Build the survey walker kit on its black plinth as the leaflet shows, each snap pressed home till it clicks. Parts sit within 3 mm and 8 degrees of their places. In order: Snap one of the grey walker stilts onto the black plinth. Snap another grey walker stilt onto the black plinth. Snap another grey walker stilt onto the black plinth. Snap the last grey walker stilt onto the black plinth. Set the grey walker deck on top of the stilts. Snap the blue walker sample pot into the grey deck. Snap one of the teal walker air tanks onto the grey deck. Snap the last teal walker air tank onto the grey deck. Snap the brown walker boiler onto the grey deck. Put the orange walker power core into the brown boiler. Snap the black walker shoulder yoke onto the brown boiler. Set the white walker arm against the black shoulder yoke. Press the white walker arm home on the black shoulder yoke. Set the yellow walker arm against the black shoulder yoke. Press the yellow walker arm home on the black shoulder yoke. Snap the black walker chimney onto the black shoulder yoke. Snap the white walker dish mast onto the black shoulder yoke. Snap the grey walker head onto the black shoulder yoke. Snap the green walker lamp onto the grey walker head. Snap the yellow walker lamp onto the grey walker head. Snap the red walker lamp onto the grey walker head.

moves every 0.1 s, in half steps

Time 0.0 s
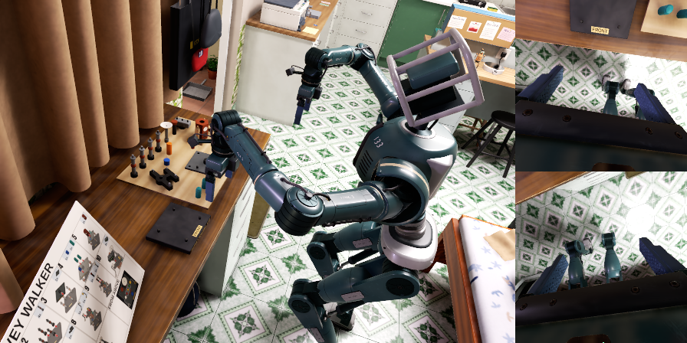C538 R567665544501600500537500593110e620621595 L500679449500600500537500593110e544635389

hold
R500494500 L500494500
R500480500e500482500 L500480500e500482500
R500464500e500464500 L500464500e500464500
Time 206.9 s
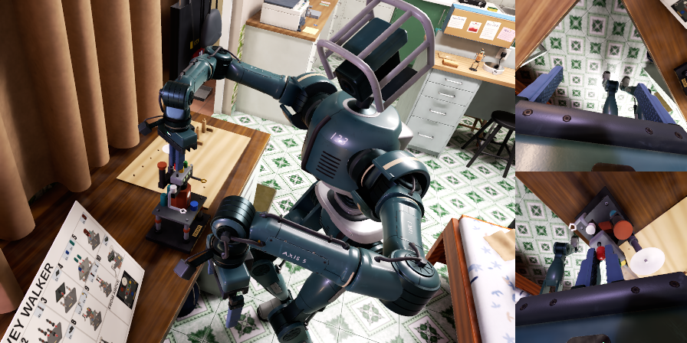C538 R469666450501600501429500570014e486617523 L509663351500600500462500592110e582621339

R501528496
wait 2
R500500500
hold
R500502500
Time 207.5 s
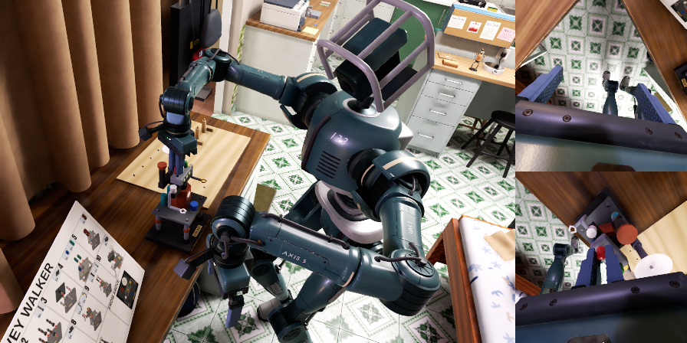C538 R469669450500600500429500570014e486618523 L509663352500600500462500592110e582621339

R503502500
R503504500
R502508501
R500514500
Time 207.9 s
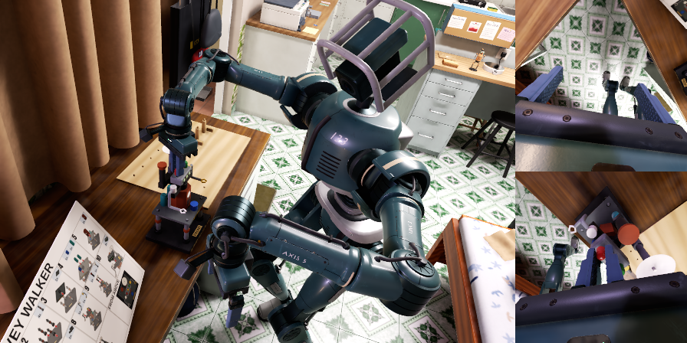C538 R470670450500600500429500570014e486619523 L509663352500600500462500592110e582621339

R500516500
R500512500
hold
hold
R500512500
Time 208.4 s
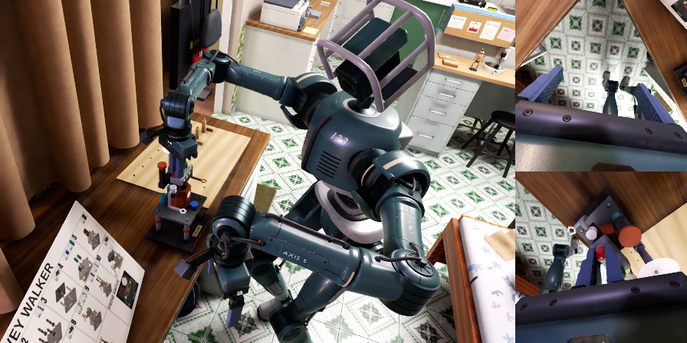C538 R470671450500600500429500570014e486620523 L509663352500600500462500592110e582621339

R500520500
R500524500
R499524502
R500516503
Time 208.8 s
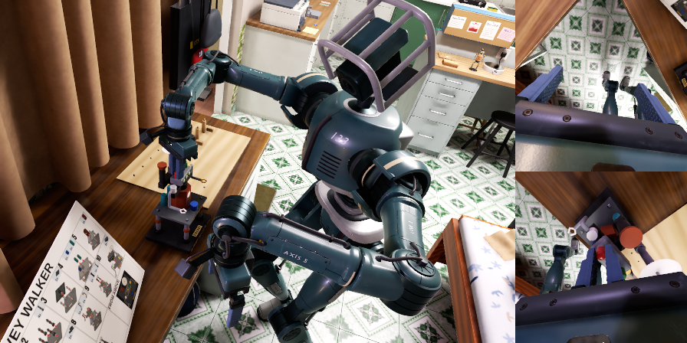C538 R470672450500600500429500570014e486620523 L509663352499600500462500592110e582621339

R500506503
R500498503
R500492503
R500490500
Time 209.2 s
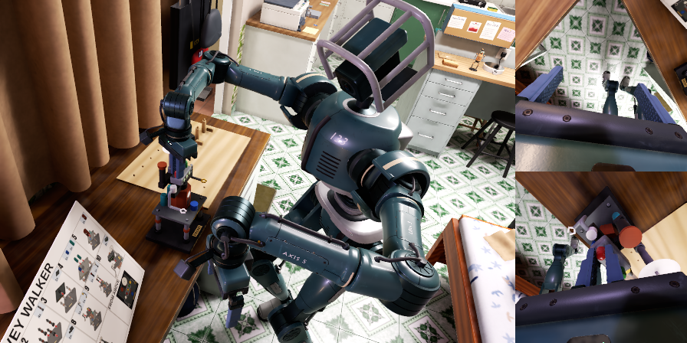C538 R470672450500600500429500570014e486620523 L509663351500600500462500592110e582621339

hold
hold
hold
R500502500
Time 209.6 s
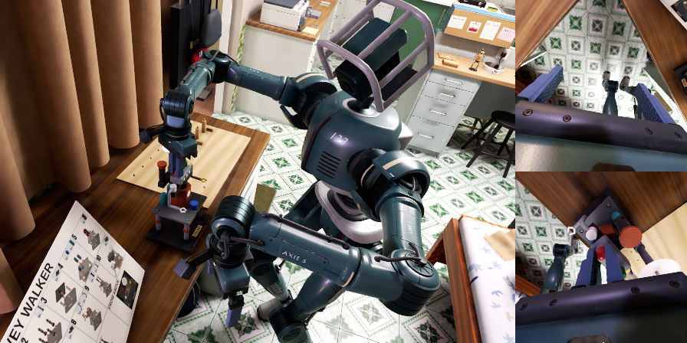C538 R470671450500600500429500570014e486620523 L509663352500600500462500592110e582621339

R500506500500502500510
R502504501500502500507
Re502490501
R500502500
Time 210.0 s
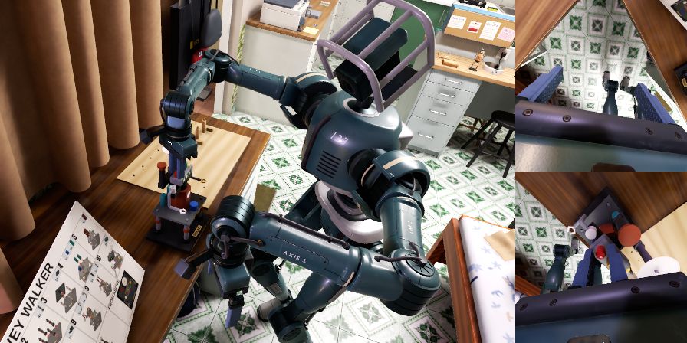C538 R470671450500600500429500571021e486619523 L509663352500600500462500593110e582621339

hold
hold
hold
R500474500
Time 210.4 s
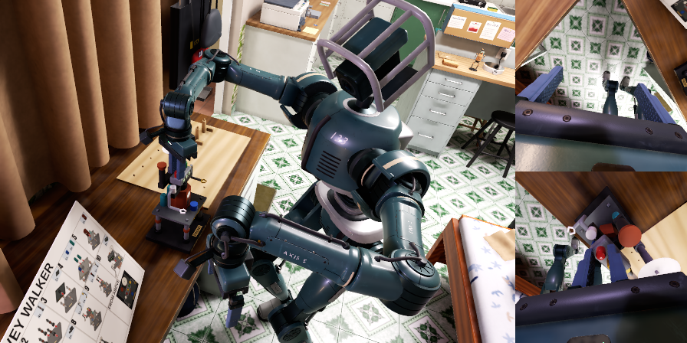C538 R470671450500600500429500571021e486619523 L509663352500600500462500592110e582621339

R500446500
R502420501
R508412506500500500529
R532434524
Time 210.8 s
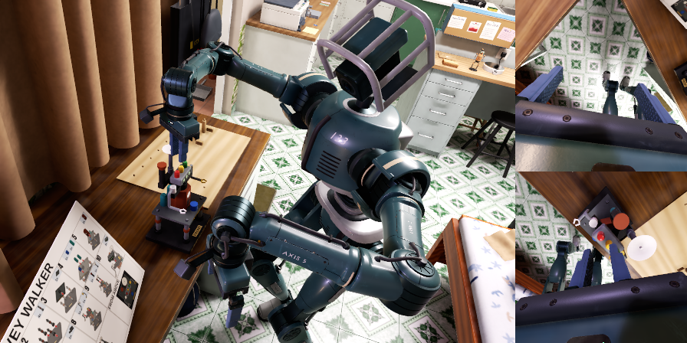C538 R473653452500600500429500571035e488612524 L509663351500600500462500592110e582621339

R559464545
R571492555e512488561
R571508555
R557512544
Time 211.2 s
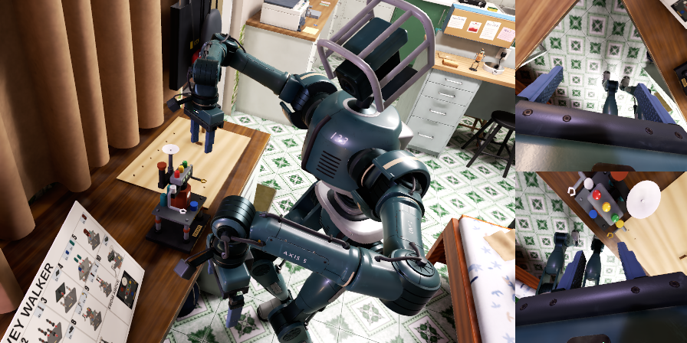C538 R486653462500600500429500571050e489610535 L509663352500600500462500592110e582621339

R540510530
R523506516
hold
hold
R500502500
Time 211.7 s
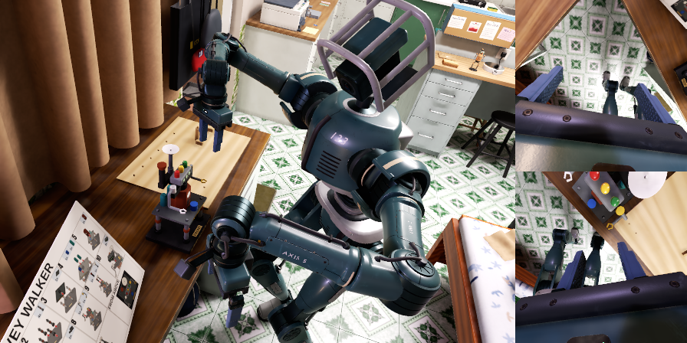C538 R490654465500600500429500571050e490611539 L509663352500600500462500592110e582621339

hold
hold
hold
hold
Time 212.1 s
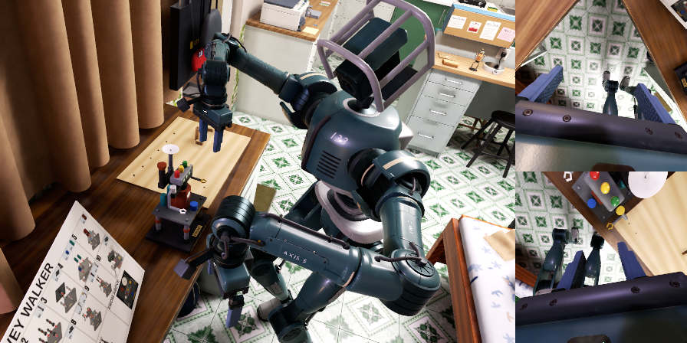C538 R490654465501600500429501571050e490611539 L509663352500600500462500592110e582621339

hold
hold
hold
hold
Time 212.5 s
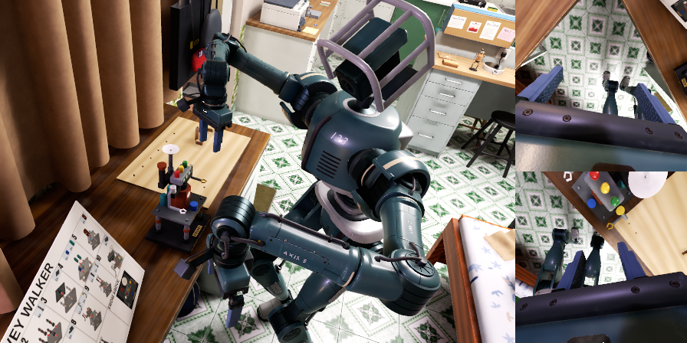C538 R490654465501600500429501571050e490611539 L509663352500600500462500592110e582621339

done
